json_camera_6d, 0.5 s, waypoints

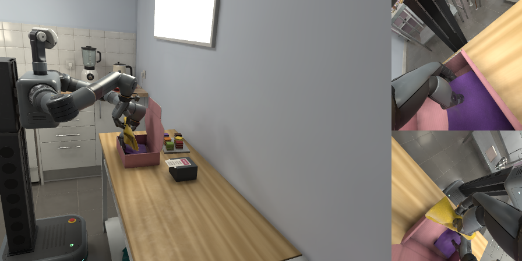R -343 -26 1398, 27 69 67, -84 51 -19, 0, tips 16 45 120, 24 58 124, 6 58 123, -13 54 121. L -389 91 1639, 18 90 40, 88 -33 34, 18, tips 17 -29 124, 25 -64 124, 6 -64 124, -14 -64 121. Base. Camera 1478, 9 -94 -32
{"right": {"position": [-0.343, -0.026, 1.398], "rotation": [0.476, 0.514, -0.713, -0.837, 0.513, -0.189], "gripper": 0.000, "thumb": [0.016, 0.045, 0.120], "index": [0.024, 0.058, 0.124], "middle": [0.006, 0.058, 0.123], "ring": [-0.013, 0.054, 0.121]}, "left": {"position": [-0.389, 0.091, 1.639], "rotation": [-0.438, -0.291, 0.850, 0.880, -0.330, 0.340], "gripper": 0.018, "thumb": [0.017, -0.029, 0.124], "index": [0.025, -0.064, 0.124], "middle": [0.006, -0.064, 0.124], "ring": [-0.014, -0.064, 0.121]}, "base": [0.000, 0.000, 0.000]}

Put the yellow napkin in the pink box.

{"right": {"position": [-0.342, -0.026, 1.398], "rotation": [0.473, 0.517, -0.713, -0.843, 0.502, -0.196], "gripper": 0.000, "thumb": [0.021, 0.067, 0.109], "index": [0.023, 0.041, 0.117], "middle": [0.006, 0.051, 0.120], "ring": [-0.013, 0.054, 0.121]}, "left": {"position": [-0.389, 0.087, 1.637], "rotation": [-0.438, -0.292, 0.850, 0.881, -0.330, 0.340], "gripper": 0.023, "thumb": [0.017, -0.027, 0.124], "index": [0.025, -0.067, 0.124], "middle": [0.006, -0.067, 0.124], "ring": [-0.014, -0.067, 0.121]}, "base": [0.000, 0.000, -0.001]}
